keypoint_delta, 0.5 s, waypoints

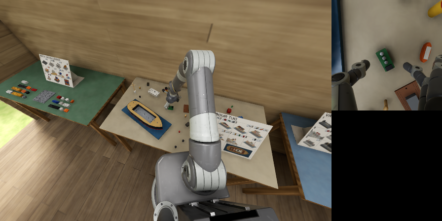R 42 855 671, -10 98 18, 62 -8 78, 83, tips 0 -54 176, 30 118 163, 0 52 178, -30 122 160. Base. Camera 927, 0 82 57, 100 0 0

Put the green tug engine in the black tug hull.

R486498515487499531570508415t500500500i500506494m500500500r500504497 B500500500
